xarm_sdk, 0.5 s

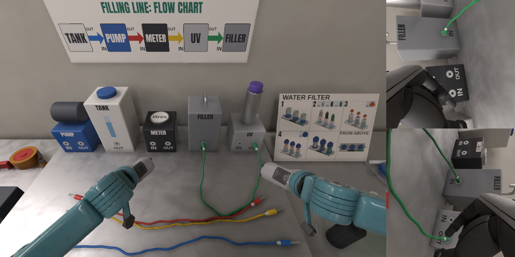R 467 -261 120, 56 -41 -72, 60 80 1, 13, tips 15 27 125, 15 66 125, 6 44 74. L 478 187 120, 47 51 -72, -74 67 -1, 13, tips 15 -27 124, 15 -67 125, 6 -44 74. Base. Head 0 41. Camera 137 0 600, 75 0 -66, 0 -100 0
right.set_servo_cartesian([466.7, -260.7, 119.5, 179.1, 43.7, 142.7])
right.set_gripper_position(115)
right.move_thumb(15.1, 26.9, 124.6)
right.move_index(15.2, 66.0, 125.1)
right.move_middle(6.4, 43.8, 74.0)
left.set_servo_cartesian([478.3, 187.3, 119.5, -178.8, 43.9, -131.1])
left.set_gripper_position(114)
left.move_thumb(14.9, -27.4, 124.4)
left.move_index(15.3, -66.7, 125.4)
left.move_middle(6.1, -43.8, 74.3)
base.move(0.0, 0.0, 0.0)
head.move(0.0, 41.0)

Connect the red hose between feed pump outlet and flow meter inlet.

right.set_servo_cartesian([402.2, -261.7, 84.5, 175.9, 46.3, 123.9])
right.set_gripper_position(113)
right.move_thumb(15.1, 26.6, 124.5)
right.move_index(15.1, 65.8, 125.1)
right.move_middle(6.4, 43.8, 73.7)
left.set_servo_cartesian([423.8, 289.5, 87.3, -176.3, 46.6, -111.8])
left.move_thumb(14.8, -27.5, 124.4)
left.move_index(15.2, -66.0, 125.1)
left.move_middle(6.0, -44.1, 74.0)
